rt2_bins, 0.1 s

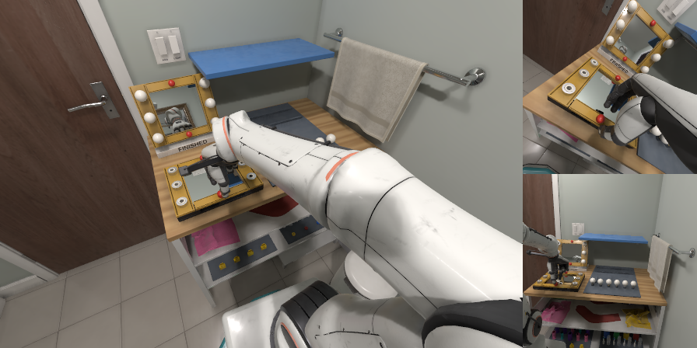R 485 99 83, -1 0 -100, 99 15 -1, 45, tips 21 33 177, 33 100 178, 9 99 178, -14 57 94, -30 56 84. Base. Head -20 45. Camera 17 129 584, 67 -24 -71, -34 -94 0

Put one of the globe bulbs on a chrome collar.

0 132 121 132 128 129 132 167 128 128 128 128 128 128 128 128 128 128 128 128 128 128 128 128 128 128 128 128
